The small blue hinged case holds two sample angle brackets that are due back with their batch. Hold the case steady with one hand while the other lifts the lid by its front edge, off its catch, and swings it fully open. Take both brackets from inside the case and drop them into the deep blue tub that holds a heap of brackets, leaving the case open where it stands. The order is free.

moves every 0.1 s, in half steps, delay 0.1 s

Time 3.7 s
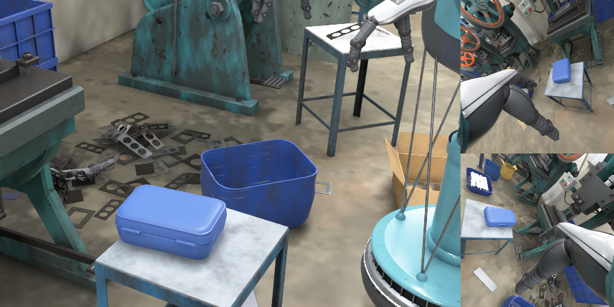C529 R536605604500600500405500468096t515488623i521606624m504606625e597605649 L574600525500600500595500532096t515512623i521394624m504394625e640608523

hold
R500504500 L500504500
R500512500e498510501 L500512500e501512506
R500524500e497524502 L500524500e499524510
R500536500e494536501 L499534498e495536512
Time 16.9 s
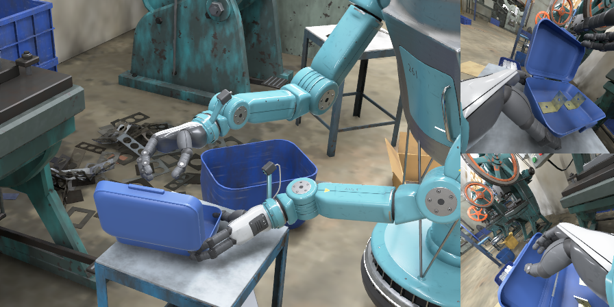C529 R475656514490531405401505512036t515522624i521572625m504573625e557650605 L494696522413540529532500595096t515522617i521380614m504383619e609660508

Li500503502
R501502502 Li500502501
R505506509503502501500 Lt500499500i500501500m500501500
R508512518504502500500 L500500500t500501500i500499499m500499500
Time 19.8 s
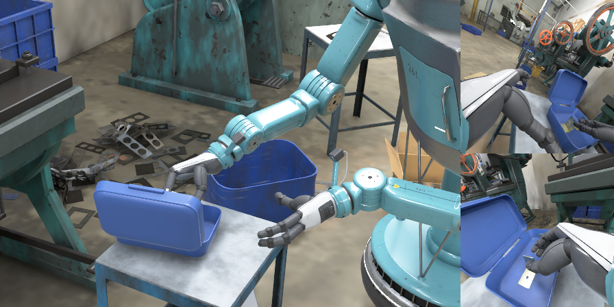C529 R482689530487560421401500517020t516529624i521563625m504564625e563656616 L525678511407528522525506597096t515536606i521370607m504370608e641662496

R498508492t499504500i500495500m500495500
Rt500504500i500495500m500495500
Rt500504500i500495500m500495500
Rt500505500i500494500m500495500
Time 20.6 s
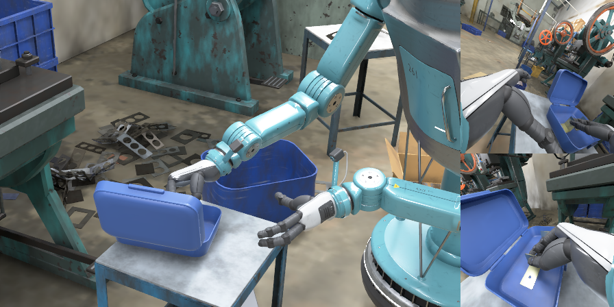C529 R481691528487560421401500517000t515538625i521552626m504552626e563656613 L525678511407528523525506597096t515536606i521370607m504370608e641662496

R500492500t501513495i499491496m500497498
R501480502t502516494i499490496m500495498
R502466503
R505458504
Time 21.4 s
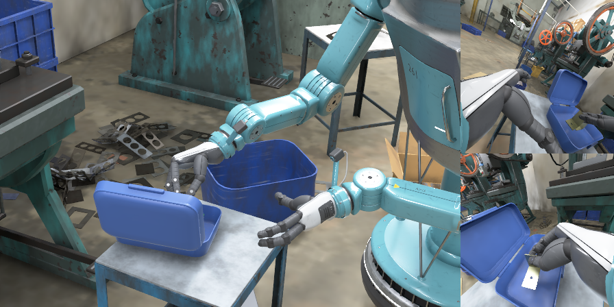C529 R483680530487560421401500517000t515539624i521550625m504552625e563656618 L525678511407528523525506597096t515536606i521370607m504370608e641662496

R509484509
hold
hold
hold
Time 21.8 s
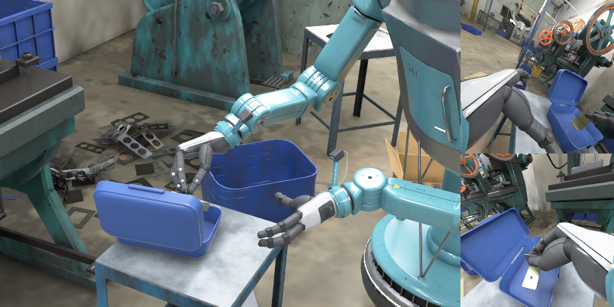C529 R486676532487560421401500517000t515539624i521550625m505552625e562656622 L525678511407528523525506597096t515536606i521370607m504370608e641662496

R502500512e495496519
R508500530503500501500e497498536
R514502558507502501500e510504554
R521502580509504500500e523506570
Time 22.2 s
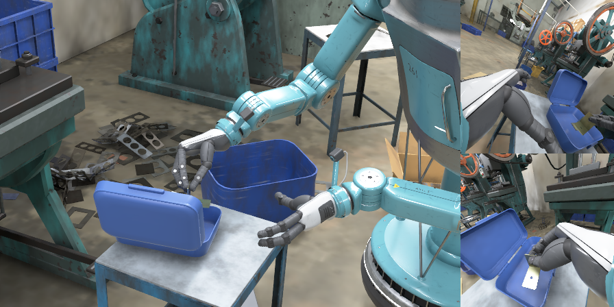C529 R487676538486562423401500517000t515539624i521550625m505552625e562656629 L525678511407528523525506597096t515536606i521370607m504370608e641662496

R525502598512504500500e528502583
R527502606514504501500e530494591
R529508610516506500500e530488591
R528512608518506499500
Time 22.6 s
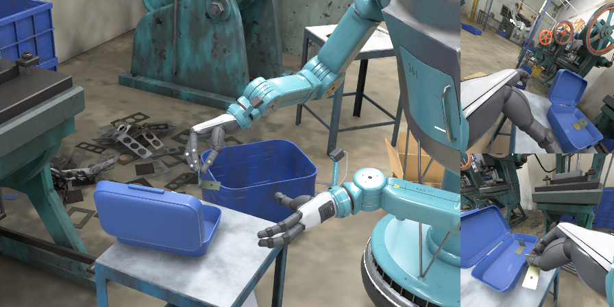C529 R493677560483569430402497521000t515539624i521550625m505552625e569655647 L525678511407528523525506597096t515536606i521370607m504370608e641662496

R526524604519506496500
R522536602522506495500
R523544599524506494500
R525548598525506491500e523470563
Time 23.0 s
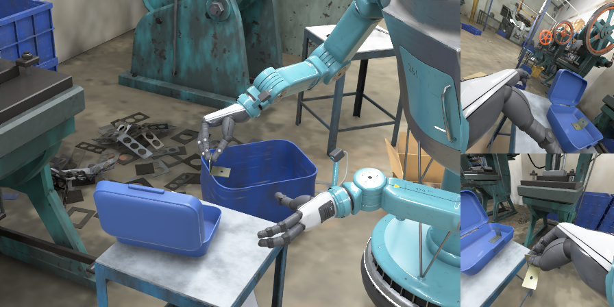C529 R497683579482578440403497524000t515539624i521550625m505552625e574652659 L525678511407528523525506597096t515536606i521370607m504370608e641662496

R525548598525506491500e519468558
R522550597526508490500e519468551
R522550597526508490500e518470545
R522550597526508490500e516468541
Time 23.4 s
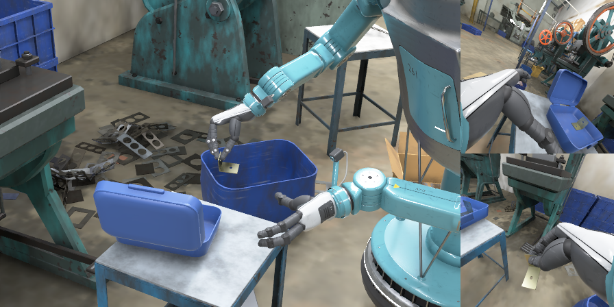C529 R503694603486590458404498529000t515539624i521550625m505552625e580644673 L525678511407528523525506597096t515536606i521370607m504370608e641662496

R524552597525508488500
R522550597525508488500
R522550597527508487500
R522552597527508487500
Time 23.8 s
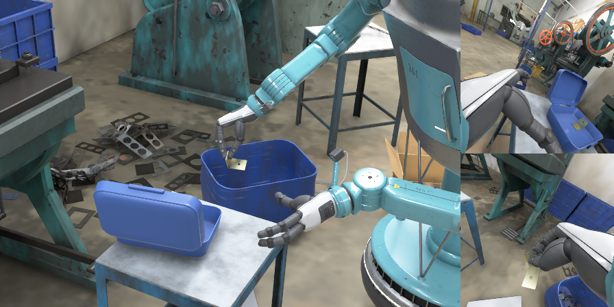C529 R508704621491596474406500534000t515539624i521550625m505552625e582640679 L525678511407528523525506597096t515536606i521370607m504370608e641662496

R524552597525508488500
R522550597524508489500e505480518
R522550597522508490500e503482514
R522552597522508490500e504488511
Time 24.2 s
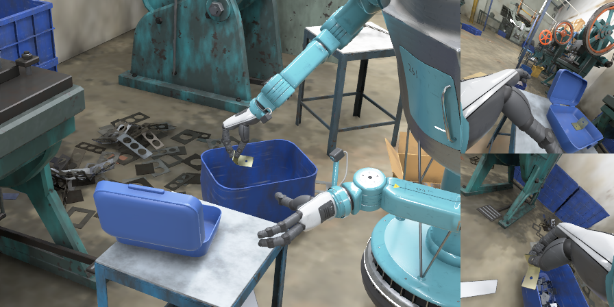C529 R513715642498600491408502539000t515539624i521550625m505552625e584635683 L525678511407528523525506597096t515536606i521370607m504370608e641662496

R524552597521508488500e506494506
R524552597519508489500e504498503
R523550599518510492500e504502500
R523552599517510493500
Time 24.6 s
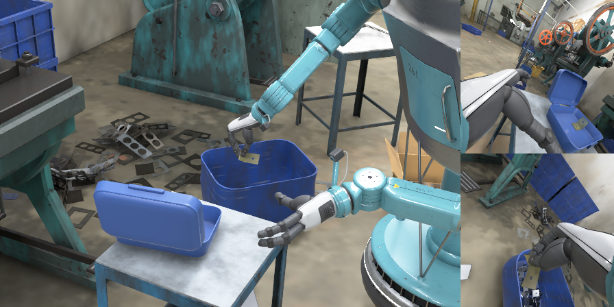C529 R518727666506600507411502546000t515539624i521551625m505552625e585634684 L525678512407528523525506597096t515536606i521370607m504370608e641662496

R522554597516508491500
R523554595514508492500
R524556592513508495500
R522558589511508496500
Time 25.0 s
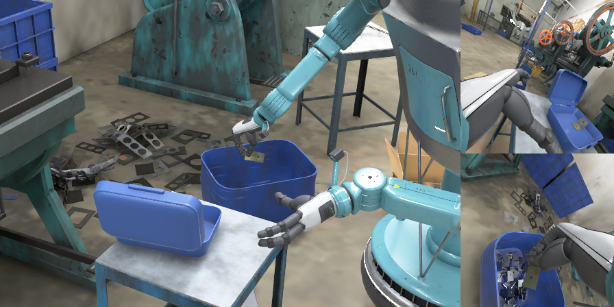C529 R523739687512598516414502551000t515539624i521551625m505552625e586637682 L525678511407528523525506597096t515536606i521370607m504370608e641662496

R521558580509508495500
R519554567507508496500
R515542547506506499500
R509528529506504499500
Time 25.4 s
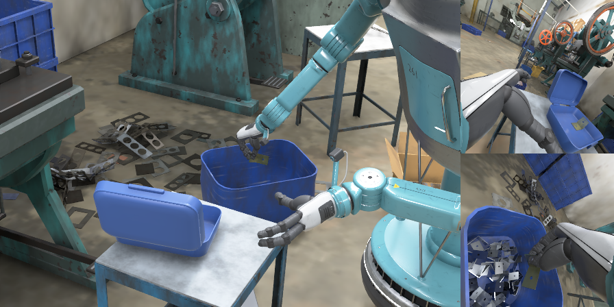C529 R528750701516597520417502556000t515539624i521551625m505552625e584644674 L525678511407529523525506597096t515536606i521370607m504370608e641663496

R504512516
hold
R500500500
hold
hold
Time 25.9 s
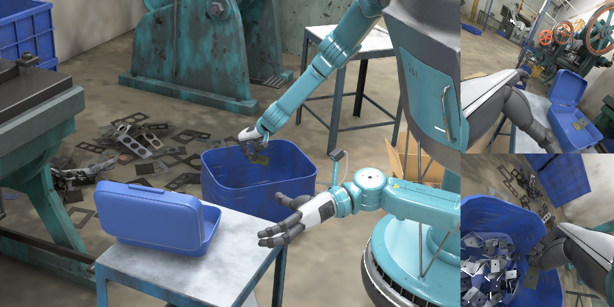C529 R528752703516596522418501557000t515539624i521551625m505552625e582646672 L525678511407528523525506597096t515536606i521370607m504370608e641662496

R500498500t502507498i499495498m500498499
R500494500t499500500i500499500m500499500
Rt500499500i500501500m500501500
R499494498t500499500i500501500m500502500
R498492492t500499500i500503500m500503500
